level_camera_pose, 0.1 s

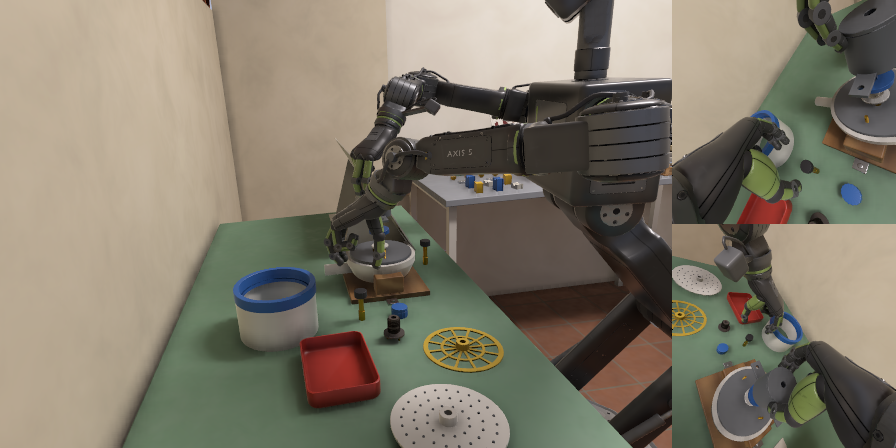R 73 241 960, 0 100 -1, -75 0 -66, 48, tips 15 15 124, 24 78 126, 6 79 126, -10 42 56, -22 42 51. L 19 327 785, -1 100 0, 88 1 -47, 55, tips 15 -12 125, 24 -82 126, 6 -82 125, -10 -40 66, -21 -39 60. Base. Camera 457, -2 31 95, 100 7 0
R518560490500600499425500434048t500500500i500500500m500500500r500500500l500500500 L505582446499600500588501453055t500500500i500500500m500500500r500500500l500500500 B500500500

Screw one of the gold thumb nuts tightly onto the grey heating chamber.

R518562490500600499425500434034t502523496i499490499m500488498r500499500 L505582446499600501588501453055l499500499
